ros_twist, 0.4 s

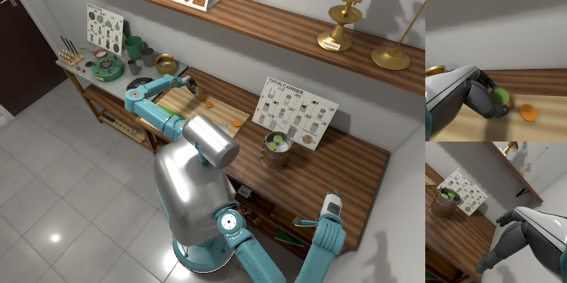R 381 -360 417, 23 13 -97, 84 48 26, 96, tips 15 -12 123, 21 106 124, 4 106 125. L 313 667 141, 44 -28 -85, -54 -84 0, 27, tips 15 -17 124, 15 -74 125, 6 -45 64. Base. Camera -64 -475 1296, 21 52 -83, 90 -44 -5

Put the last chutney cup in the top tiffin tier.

right_twist: {linear: {x: 0.000, y: 0.000, z: 0.000}, angular: {x: 0.00, y: 0.00, z: 0.00}}
right_gripper: {position: 0.096}
right_thumb: {thumb_x: 0.000, thumb_y: 0.000, thumb_z: 0.000}
right_index: {index_x: 0.000, index_y: 0.000, index_z: 0.000}
right_middle: {middle_x: 0.000, middle_y: 0.000, middle_z: 0.000}
left_twist: {linear: {x: 0.158, y: -0.179, z: 0.043}, angular: {x: 0.00, y: -0.02, z: -0.27}}
left_gripper: {position: 0.012}
left_thumb: {thumb_x: 0.000, thumb_y: 0.000, thumb_z: 0.000}
left_index: {index_x: 0.000, index_y: 0.000, index_z: 0.000}
left_middle: {middle_x: 0.000, middle_y: 0.000, middle_z: 0.000}
cmd_vel: {linear: {x: 0.000, y: 0.000}, angular: {z: 0.000}}
